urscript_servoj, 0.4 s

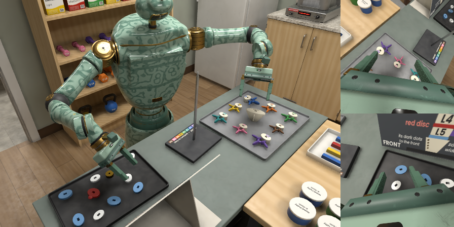R joints 66 54 -40 89 -117 76 -49, 659 -297 837, 46 50 -73, 74 -67 1, 63. L joints 111 78 -88 116 -100 62 -23, 566 296 931, 51 -45 -74, -67 -74 -1, 100. Torso joints 173. Base. Camera 1271 -403 1503, -75 32 -58, 40 92 -1
servoj([1.1535, 0.9348, -0.7030, 1.5490, -2.0369, 1.3288, -0.8575]) # right
rq_move(109) # right
servoj([1.9386, 1.3683, -1.5365, 2.0211, -1.7421, 1.0748, -0.3966]) # left
rq_move(22) # left
set_torso([0.173])
set_base([0.000, 0.000, 0.0000])

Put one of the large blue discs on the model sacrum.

servoj([1.8436, 1.5275, -1.5571, 1.9920, -1.5519, 1.0174, -0.7369]) # left
rq_move(8) # left
set_base([0.000, 0.000, -0.0001])
